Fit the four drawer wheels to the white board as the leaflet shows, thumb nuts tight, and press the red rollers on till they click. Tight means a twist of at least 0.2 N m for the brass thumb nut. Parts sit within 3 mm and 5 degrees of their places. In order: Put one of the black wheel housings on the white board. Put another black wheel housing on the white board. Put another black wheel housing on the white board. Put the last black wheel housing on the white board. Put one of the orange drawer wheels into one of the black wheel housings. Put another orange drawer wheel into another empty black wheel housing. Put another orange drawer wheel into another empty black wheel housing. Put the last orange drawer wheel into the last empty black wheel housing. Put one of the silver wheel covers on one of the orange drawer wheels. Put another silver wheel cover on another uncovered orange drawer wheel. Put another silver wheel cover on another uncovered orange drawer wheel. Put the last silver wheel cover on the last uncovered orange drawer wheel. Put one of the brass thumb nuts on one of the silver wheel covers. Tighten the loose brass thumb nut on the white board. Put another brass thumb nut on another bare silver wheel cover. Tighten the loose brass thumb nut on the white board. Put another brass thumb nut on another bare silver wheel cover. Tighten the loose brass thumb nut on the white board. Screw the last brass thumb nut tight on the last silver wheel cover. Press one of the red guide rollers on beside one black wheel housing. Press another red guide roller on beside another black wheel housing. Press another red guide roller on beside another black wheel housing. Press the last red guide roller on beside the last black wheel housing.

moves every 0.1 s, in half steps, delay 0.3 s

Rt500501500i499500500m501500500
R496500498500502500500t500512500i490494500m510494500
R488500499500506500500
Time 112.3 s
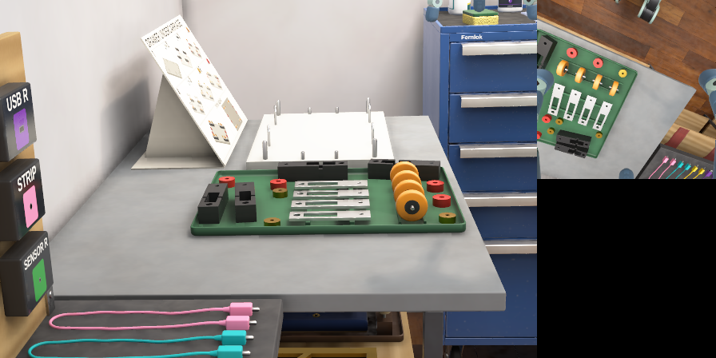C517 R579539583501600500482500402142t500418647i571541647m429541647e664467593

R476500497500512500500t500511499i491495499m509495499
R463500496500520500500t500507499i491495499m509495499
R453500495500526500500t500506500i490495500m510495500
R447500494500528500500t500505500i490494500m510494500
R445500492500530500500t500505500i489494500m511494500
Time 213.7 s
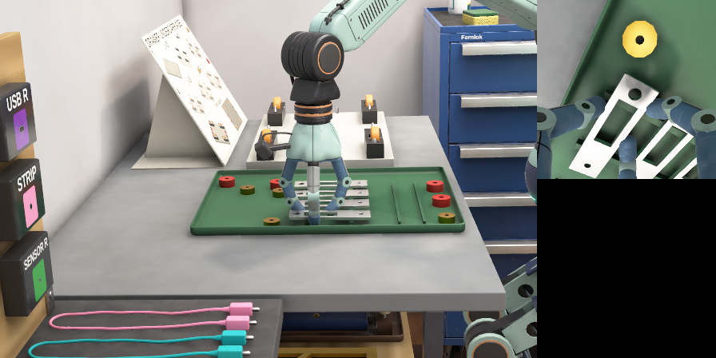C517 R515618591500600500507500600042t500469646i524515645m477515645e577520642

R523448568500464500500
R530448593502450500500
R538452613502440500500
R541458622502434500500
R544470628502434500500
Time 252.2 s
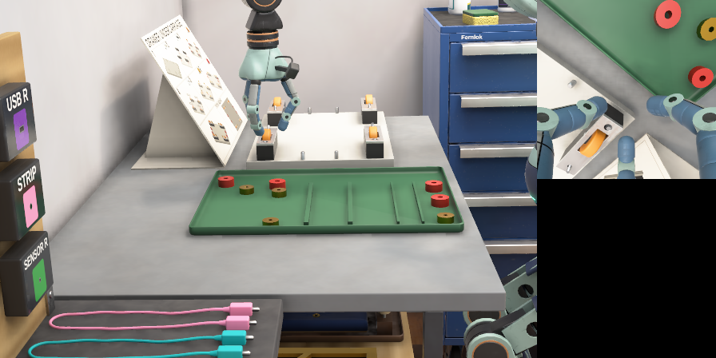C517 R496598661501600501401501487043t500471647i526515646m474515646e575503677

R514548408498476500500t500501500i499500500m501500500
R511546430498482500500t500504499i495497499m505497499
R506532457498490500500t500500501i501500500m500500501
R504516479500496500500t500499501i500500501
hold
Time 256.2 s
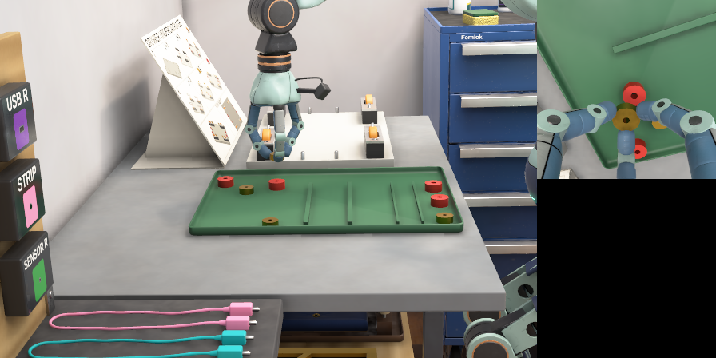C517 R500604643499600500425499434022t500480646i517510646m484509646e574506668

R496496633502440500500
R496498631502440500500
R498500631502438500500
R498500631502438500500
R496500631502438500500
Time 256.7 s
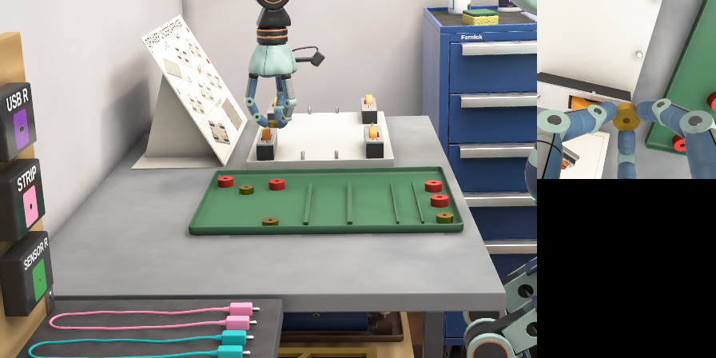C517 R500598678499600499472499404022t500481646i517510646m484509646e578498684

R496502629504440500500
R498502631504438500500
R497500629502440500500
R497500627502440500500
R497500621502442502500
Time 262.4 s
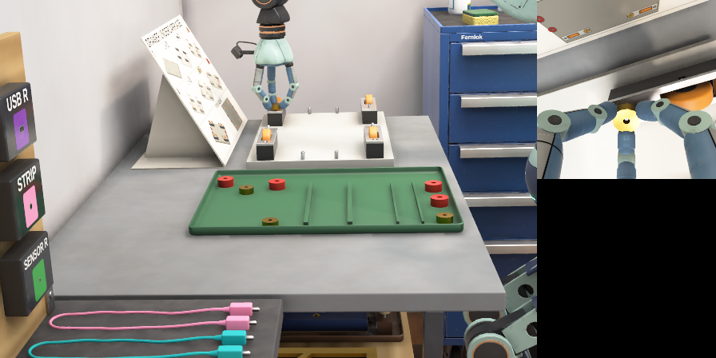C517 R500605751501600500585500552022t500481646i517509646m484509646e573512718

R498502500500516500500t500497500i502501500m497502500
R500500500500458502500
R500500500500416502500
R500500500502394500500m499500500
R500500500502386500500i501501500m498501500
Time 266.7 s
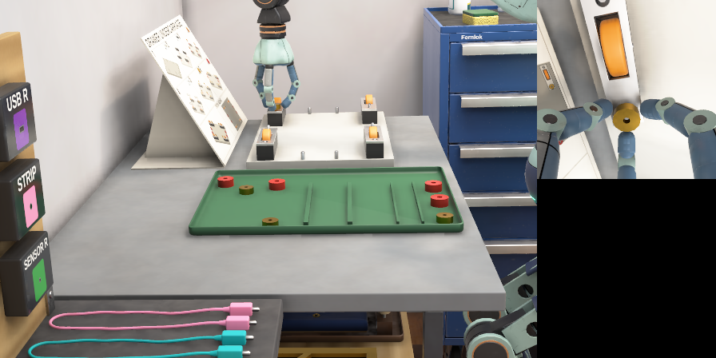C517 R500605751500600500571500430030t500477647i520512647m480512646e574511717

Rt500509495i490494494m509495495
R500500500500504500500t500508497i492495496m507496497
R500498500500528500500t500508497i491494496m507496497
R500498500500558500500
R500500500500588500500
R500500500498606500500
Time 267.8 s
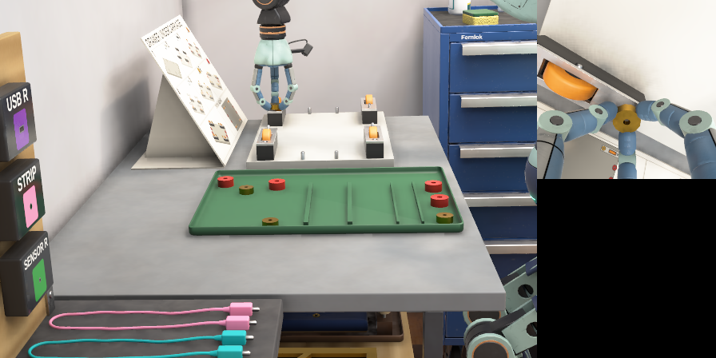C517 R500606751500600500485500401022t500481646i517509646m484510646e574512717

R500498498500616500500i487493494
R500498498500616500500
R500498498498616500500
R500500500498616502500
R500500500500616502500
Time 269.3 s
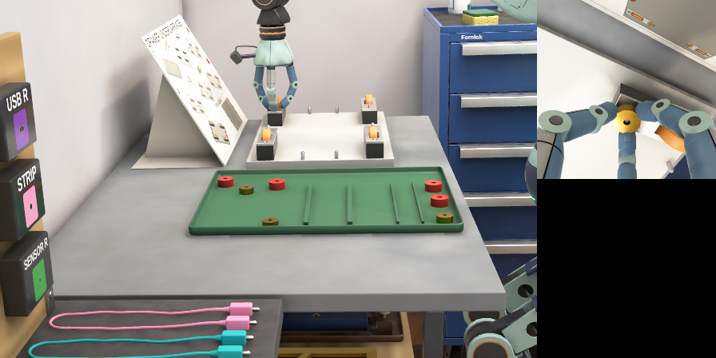C517 R500606751500600500527500596021t500482646i516510646m484510646e573512717

R500498500500618500500
R500500500500612500500t500508497i490495495m508494496
R500500500500596500500t500503499i497498499m503498499
R500498500500570500500t500499500i501501500m499501500
R500498500500514500500t500497500i503502500m497502500
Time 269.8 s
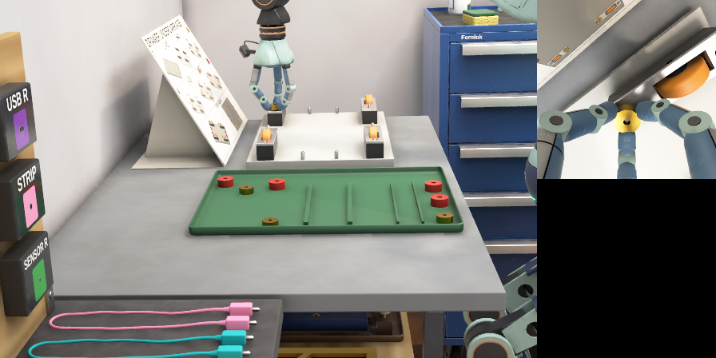C517 R500606751500600500598500521021t500481646i516509646m484510645e573512717

R500498500500454500500
R500498500500414500500
R500500500500390500500t500499500
R500500500502382500500t500499500
R500500500502382500500t500498500i501500500m499500501
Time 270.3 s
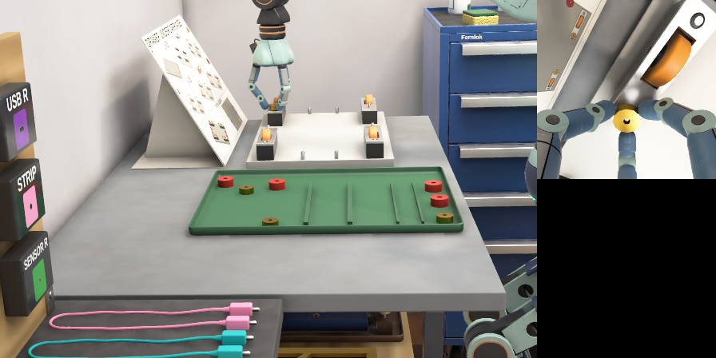C517 R500606751500600500600500506028t500478647i519511646m482511646e573512717

R500500500500382500500m498500501
R500500500500380500500
R500500500500380500500
R500500500502380500500
R500500500502380500500
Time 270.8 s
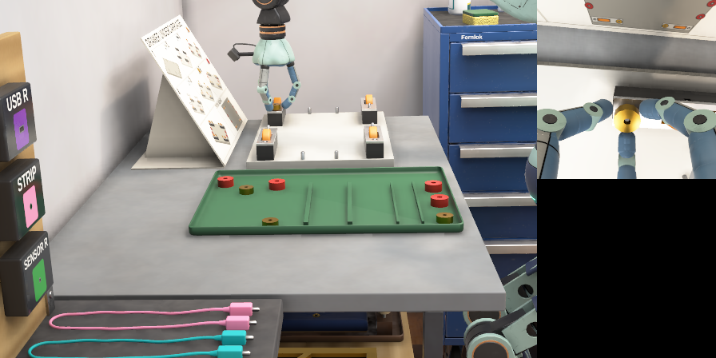C517 R500606751500600500540500592031t500476647i520511646m480512646e574512717

R500500500500380498500
R500500500500382498500
R500500500500380500500
R500500500502382500500
R500500500502382500500
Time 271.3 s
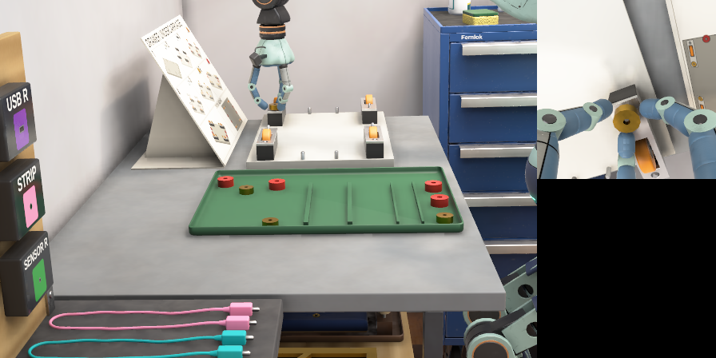C517 R500606751500600500435500576031t500476647i520511646m480512647e574512717

R500500500500380500500
R500500500500382500500
R500500500502380500500
R500500500502380500500
R500500500502382498500
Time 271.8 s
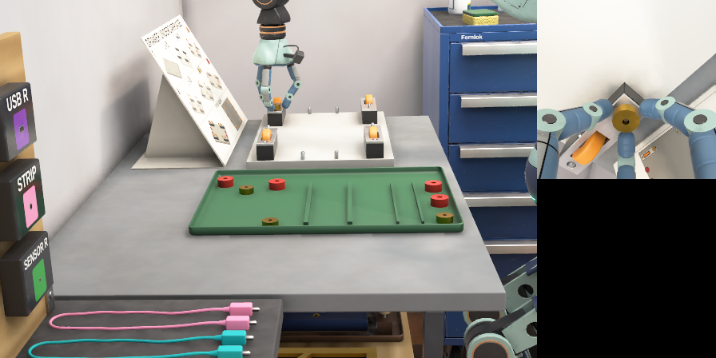C517 R500606751500600500403500474031t500476647i520511646m480512647e574512717

R500500500500382498500
R500500500500380500500
R500500500500382500500
R500500500502382500500
R500500500502384500500t500505500i496498500m504498500
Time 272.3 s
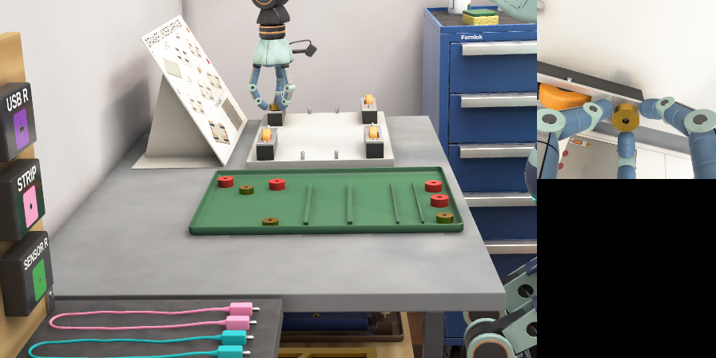C517 R500606751500600500481500402031t500476647i520511646m480512647e573512717

R500500500500400500500
R500500500500424500500t500505500i496498500m504498500
R500502500500456500500t500501500i499500500m501499500
Rt500504498i495497497m506497497
R500500500500498500500t500509495i490493494m511494494
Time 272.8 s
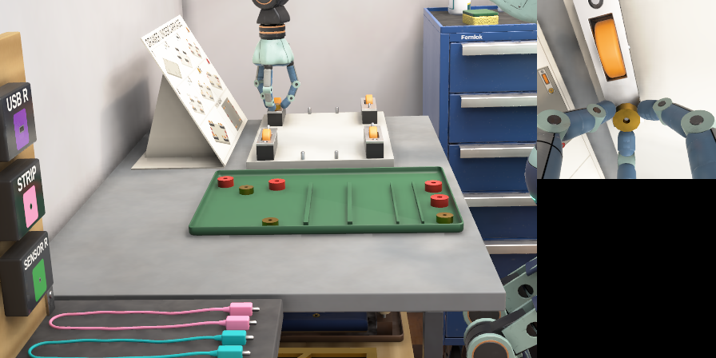C517 R500605751500600500573500431025t500480647i518510647m482510647e573512717

Rt500508496i492494495m509496495
R500500500500506500500t500507497i492494496
R500498500500530500500
R500498500500560500500m509495496
R500500500500588500500t500507497i491495496
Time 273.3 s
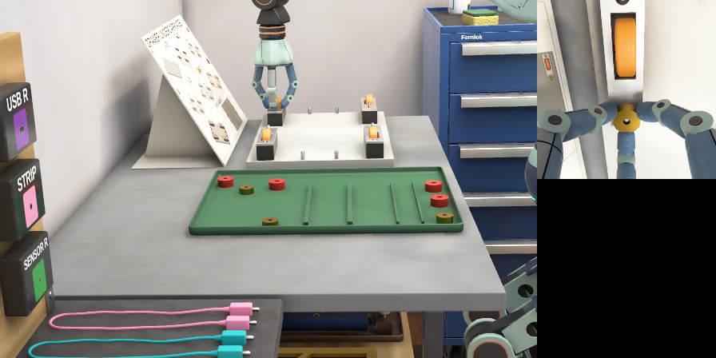C517 R500606751500600500581500441022t500481646i516510646m484509646e573512717

R500500500500610502500
R500498500498618502500t500509496i489495495m509493495
R502498500498618500500t500510496i487494494m510492495
R502500500498620500500
R500498500500620500500
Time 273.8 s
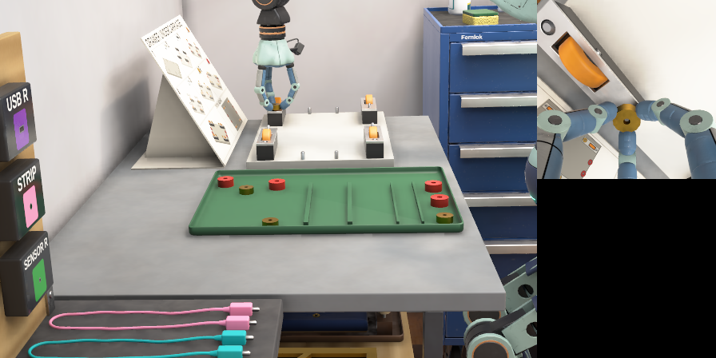C517 R500606751500600500520500402022t500481646i517509646m485510646e573512717

R500498500500618500500i489494494m511493494
R500500500498618500500
R500498500498620502500
R500498500498618500500
R502498500498618500500
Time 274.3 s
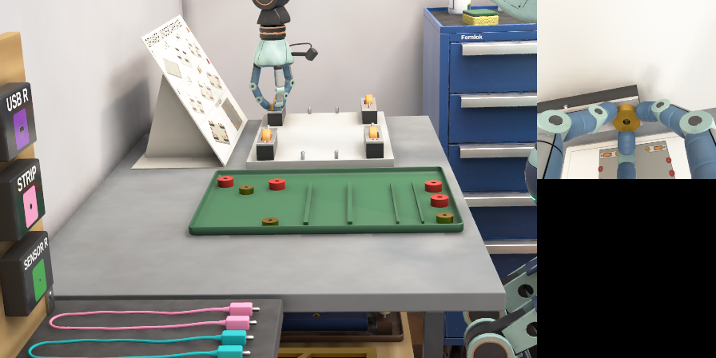C517 R500606751500600500421500439021t500481646i516509646m484509646e574512717

R500498500500618500500
R500498498500620500500
R500498498498620502500
R500498498498620502500
R500498500500620500500
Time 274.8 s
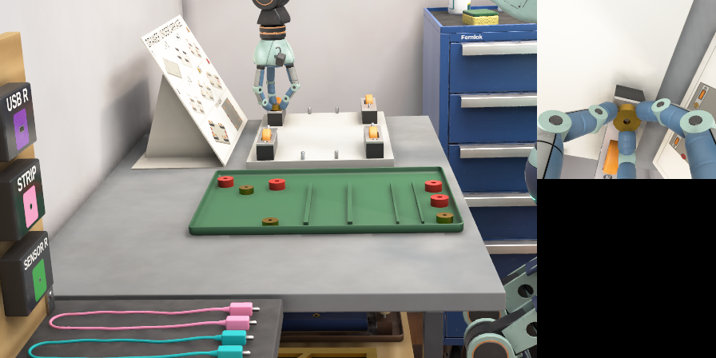C517 R500606751500600500410500544021t500482646i517509646m484510646e574512717

R500498500500620500500
R500498498500620502500
R500498500498620502500
R500498500498620500500
R500498500500618500500
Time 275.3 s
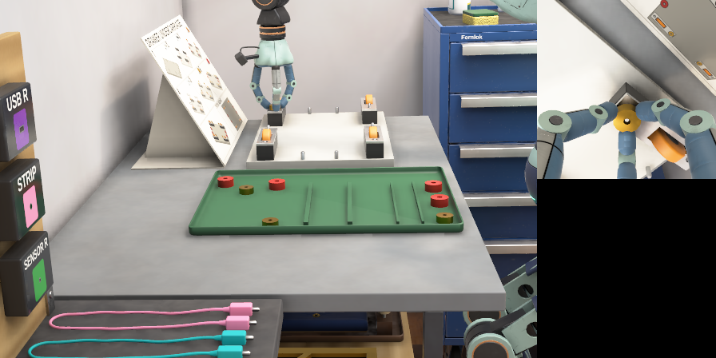C517 R500606751500600500500500600021t500482646i517509646m484510646e573512717

R500498500500620500500
R500498500500620502500i488494494m510491494
R500498500500616502500t500507497i490495496m507493496
R500498500498598500500t500502499i497498499m503498499
R500498500498572500500t500499500i501500500m499501500
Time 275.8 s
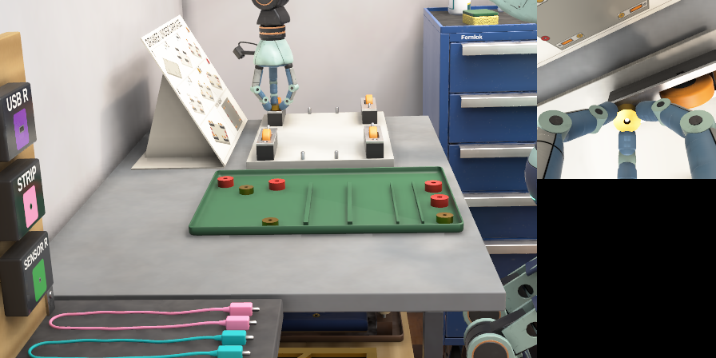C517 R500606751500600500590500543021t500482646i517509646m485510646e573512717

R500498500500514500500t500497500i503502500m497502500
R500496500502456500500
R500498500502412500500
R500500500500390500500t500499500i500501500
R500500500500382500500t500498500m499500500
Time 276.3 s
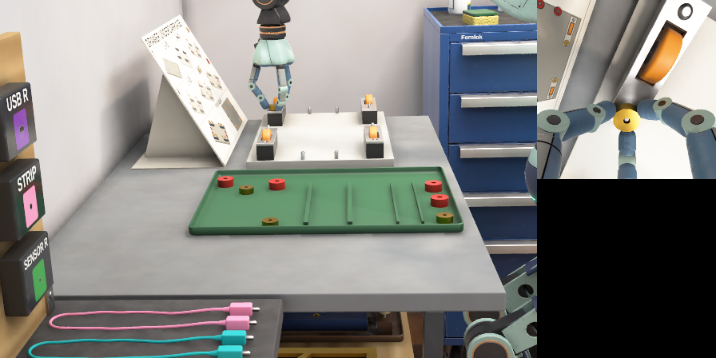C517 R500606751500600500600500491026t500479646i519510646m482511646e574512717

R500500500502382500500i500500501m498500500
R500500500502382500500
R500500500502380498500i501500500
R500500500500380498500m499500501
R500500500500380500500
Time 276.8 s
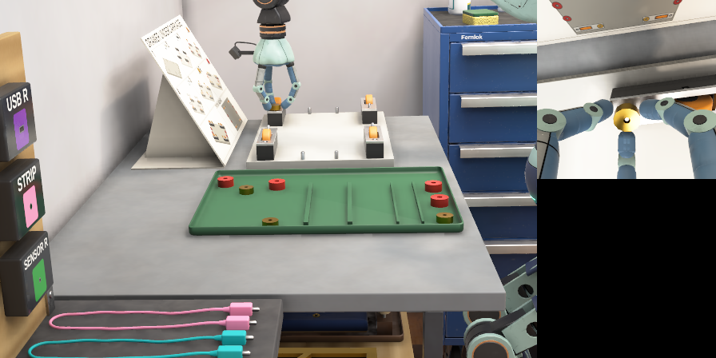C517 R500605751500600500559500581030t500477646i520512646m480511646e574511717

R500500500500380500500
R500500500502380500500
R500500500502380500500
R500500500502380500500
R500500500500380498500
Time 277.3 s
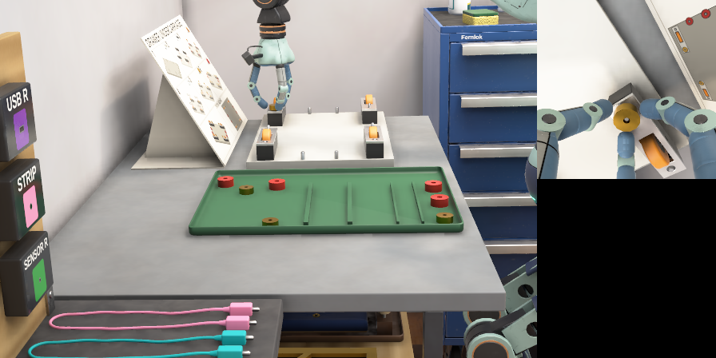C517 R500605751500600500453500588032t500476646i521512646m479512647e574511717

R500500500500382498500
R500500500502380500500
R500500500502382500500
R500500500502382500500
R500500500500382500500
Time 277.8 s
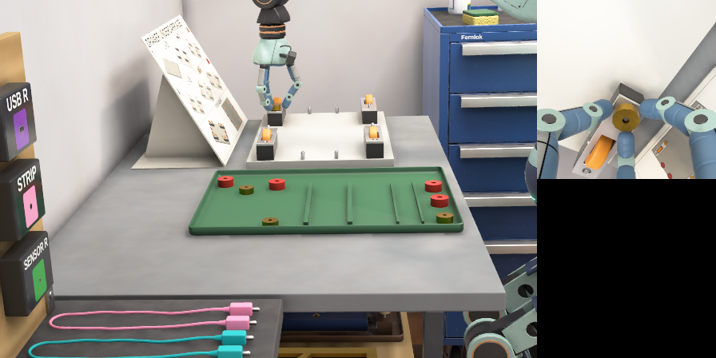C517 R500605751500600500400500496032t500476646i521512646m479512647e574512717

R500500500502380498500
R500500500502380498500
R500500500500382500500
R500500500500380500500
R500500500502380500500
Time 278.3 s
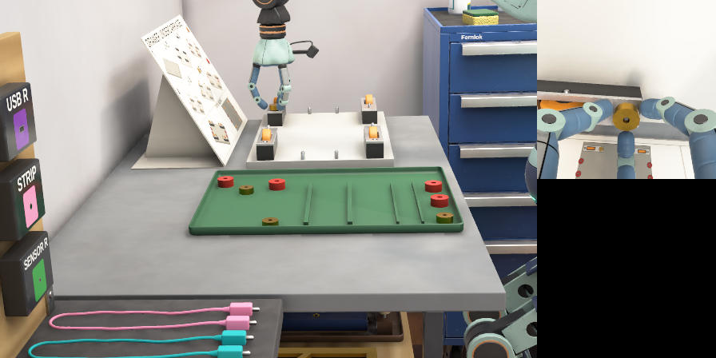C517 R500605751500600500459500409032t500476646i521512646m479512647e574511717

R500500500502384500500t500504500i496498500m505498499
R500500500502402500500
R500500500500424500500t500504500m505498500
R500500500500456500500m501499500
Rt500503499i495497498m504498498
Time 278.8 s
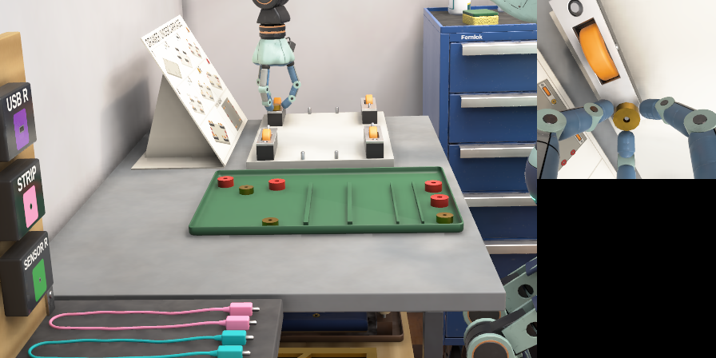C517 R500605751500600500562500422028t500478646i519511646m481511647e574512717

R500500500500498500500t500507497i491494495m509495495
Rt500508496i489493494m511494494
R500500500500506500500t500508496
R500500500500530500500m511495495
R500498500500560500500
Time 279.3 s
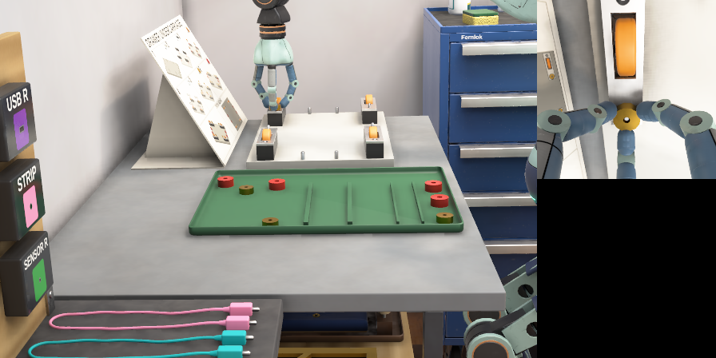C517 R500605751500600500581500442022t500481646i516510646m484509646e574511717

R500498500500588500500t500508497i489494495m511494495
R500500500498608500500t500508496i488494494m511493494
R502500500498618500500t500509496
R502500500500620500500
R502500500500620500500
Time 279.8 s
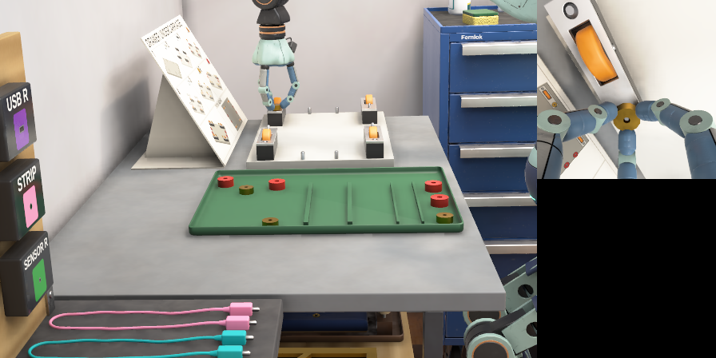C517 R500606751500600500542500409021t500481646i517509646m485510646e574512717

R502498500498620500500
R502498500498618500500
R502500500500620500500
R502500498500620500500
R502500498498620502500
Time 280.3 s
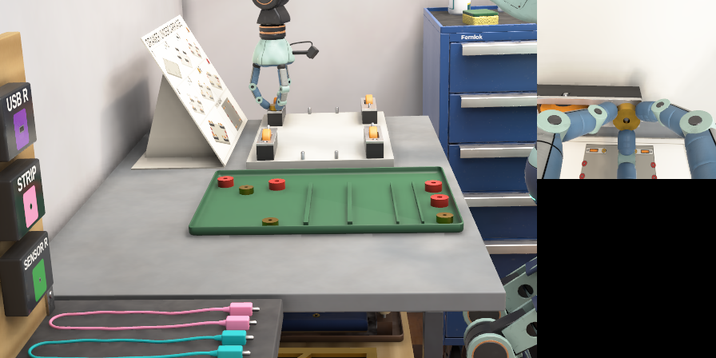C517 R500606751500600500437500423021t500481646i516509646m484509646e574512717

R502500498498620502500
R500498498498618500500
R500500498498620500500
R500500498498618500500
R500498498500620500500
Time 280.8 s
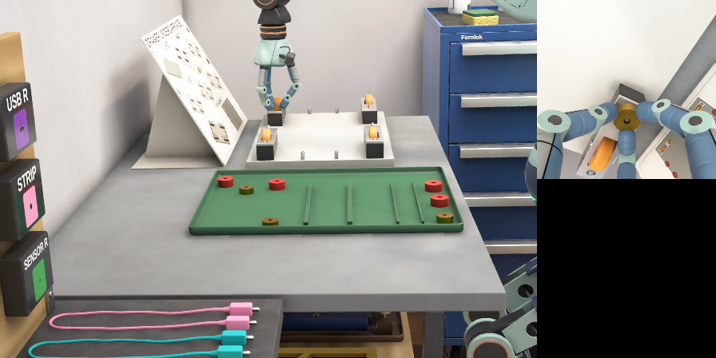C517 R500606751500600500403500523021t500482645i516510646m484510646e574511717

R500500498500622500500
R500500498498622502500
R500500498498618502500
R500500498498620500500t500508497m511491494
R500500498500620500500
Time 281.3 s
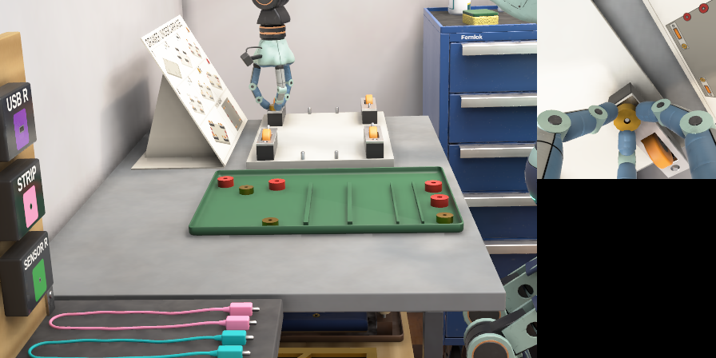C517 R500606751500600500478500598021t500482645i516510646m484510646e574512717

R500500500500620500500
R500500500498620500500
R498500500498618502500
R498500500500616500500t500506497i490496496m508494496
R500500500500600500500t500502499i497498499m503498499
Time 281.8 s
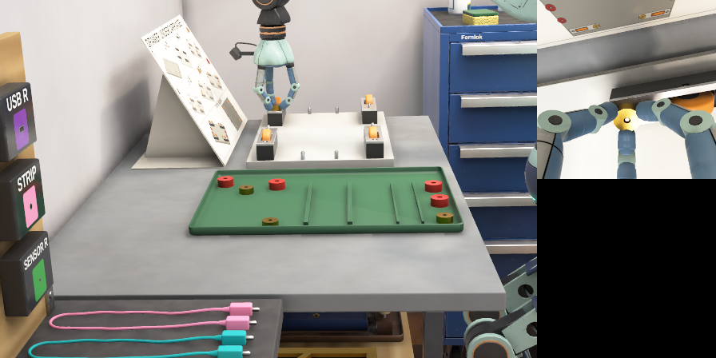C517 R500606751500600500578500562021t500482646i517509646m485509645e574512717

R500500500500572500500t500499500i501500500m499501500
R500498500500514500500t500497500i503501500m498501500
R500498500500456500500
R500498500500412500500
R500500500502390500500
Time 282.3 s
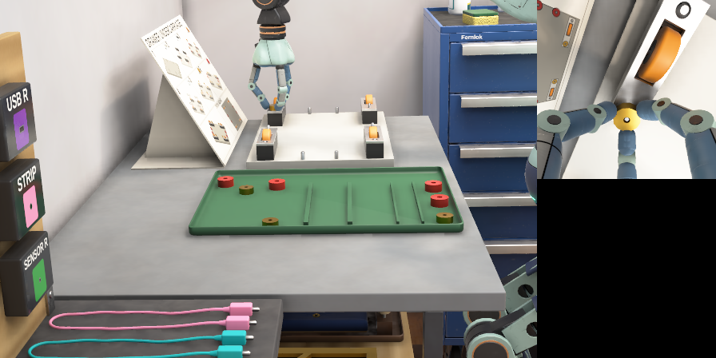C517 R500606751500600500599500483024t500480646i518509646m484510646e574512717

R500500500502384500500i499500500
R500500500500382500500
R500500500500382500500
R500500500502380500500
R500500500502380500500
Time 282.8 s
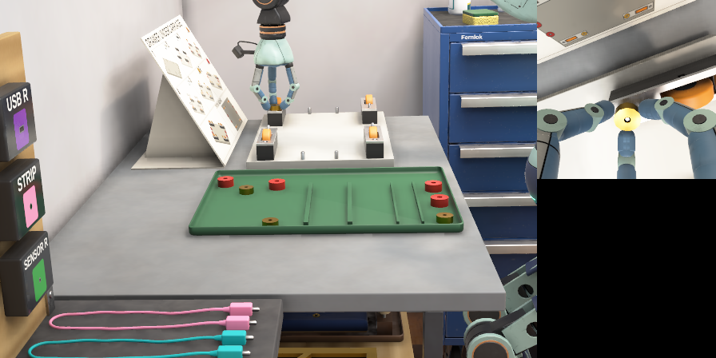C517 R500605751500600500575500566027t500478646i520511646m482510646e574511717

R500500500502382498500
R500500500500382498500
R500500500500380500500
R500500500500382500500m500501499
R500500500502380500500
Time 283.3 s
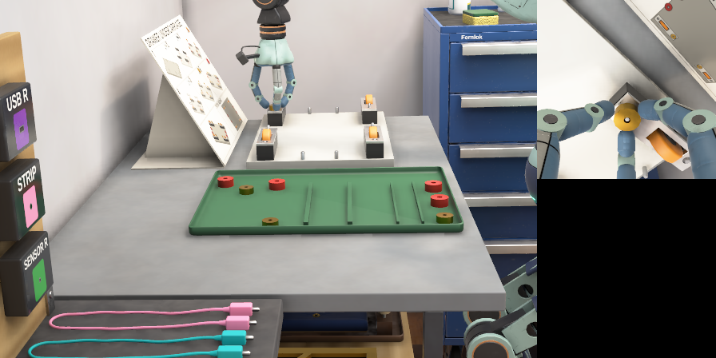C517 R500605751500600500473500596027t500478646i519511646m482510646e574511717

R500500500502382500500
R500500500502382500500
R500500500500380498500
R500500500500382498500t500499500m500500501
R500500500502382500500
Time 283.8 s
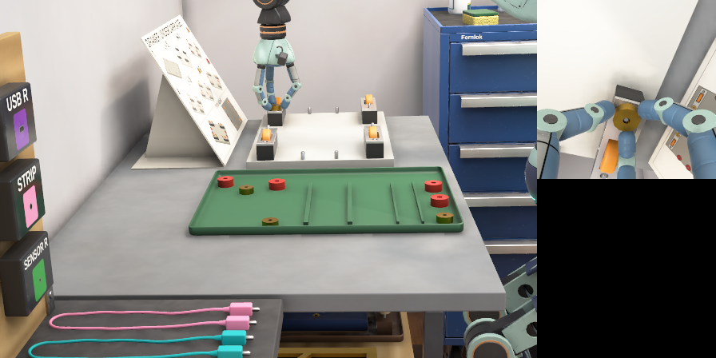C517 R500605751500600500402500519027t500478646i519511646m482511645e574511717

R500500500502380500500i501501500m499500501
R500500500502380500500t500499501
R500500500500382500500m499500501
R500500500500380500500i501501501
R500500500502380500500m499500500
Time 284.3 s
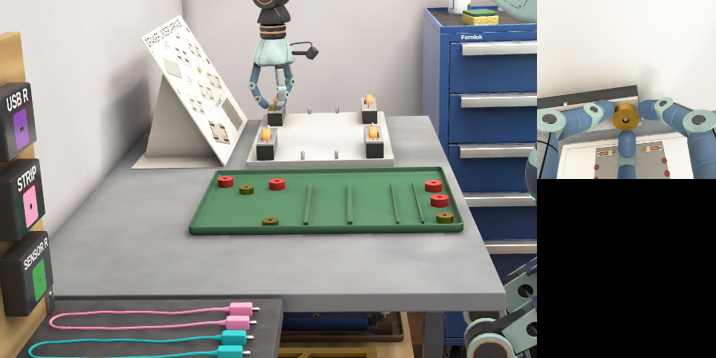C517 R500605751500600500440500420029t500477646i519511646m481511646e574511717

R500500500502380500500m499500500
R500502500502384500500t500505500i496497500m505497500
R500502500502402500500i495497500m504498500
R500500500502424500500t500505500i495497500m505498500
R500500500500456500500t500503498i497498498m503498498
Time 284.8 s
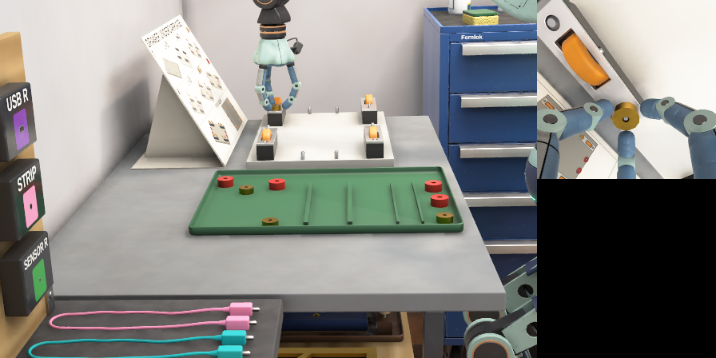C517 R500605751500600500546500411031t500477647i521512647m480511647e574511717

R500500500500484500500t500506496i492495495m508496495
Rt500510495i488492493m512493493
hold
hold
hold
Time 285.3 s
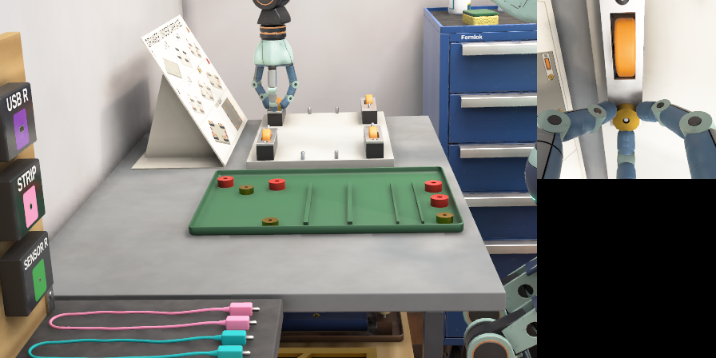C517 R500606751500600500581500442022t500481646i516510646m484509646e574511717

hold
R500496498
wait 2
R500498500500530500500t500512495i487490492m514493493
R500498500498562500500t500517491i480487487m520489488
R500498500498588500500i479487486m520488487
R500498500500608500500t500518491i478488486
R500498500500614500500t500517491
R500498500498616500500
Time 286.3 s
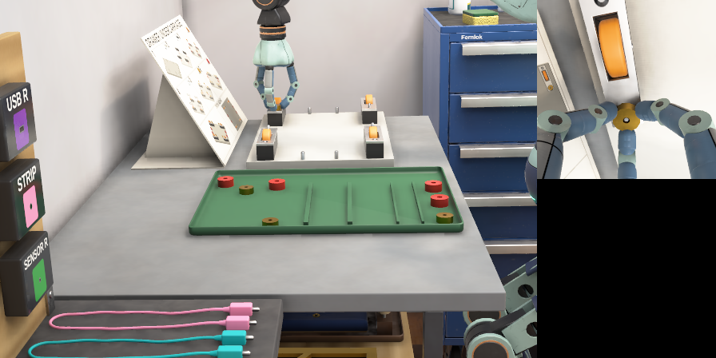C517 R500606751500600500566500425021t500481646i517508646m485509645e574511717

R502498500498616500500
R502498498498616500500
R500498498500618500500
R500498498500618500500
R502498498498618500500
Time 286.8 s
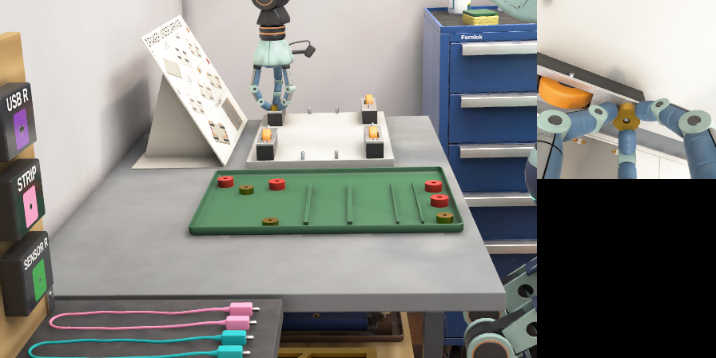C517 R500606751500600500468500405020t500482646i516508646m485509645e573512717

R502498498498616502500m519487488
R500498498498616500500
R500498498498618500500
R500498498500618500500
R500498498500612500500
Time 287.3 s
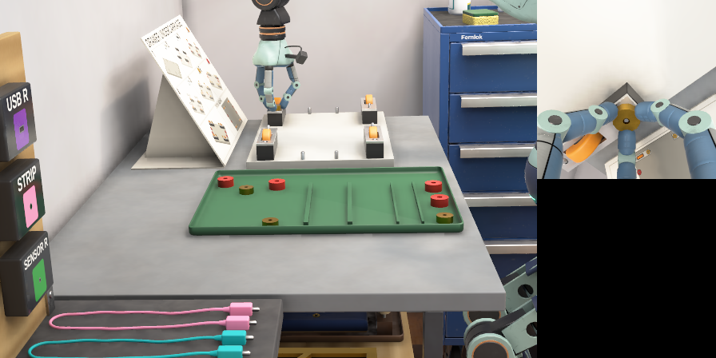C517 R500606751500600500401500485020t500482646i516509645m485509645e574512717

R500498498498590502500
R500498498498566502500
R500498498500554500500
R500498498500552500500i479489487m519485487
R500498498500552500500
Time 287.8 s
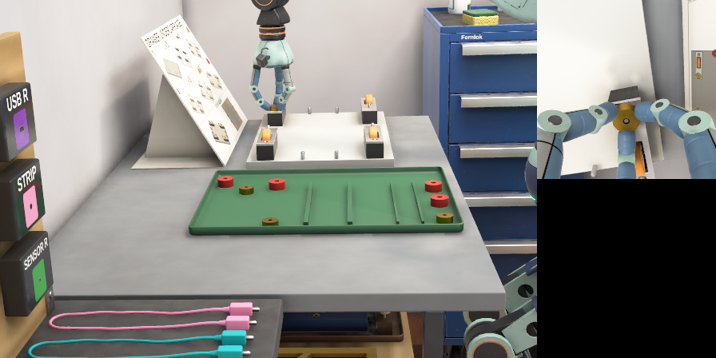C517 R500606751500600500435500576020t500482646i516509645m485509646e573512717

R500498498500552500500
R500498498500552502500
R500498498498552502500
R498498498498554500500i477490486m518484487
R498498498500550500500
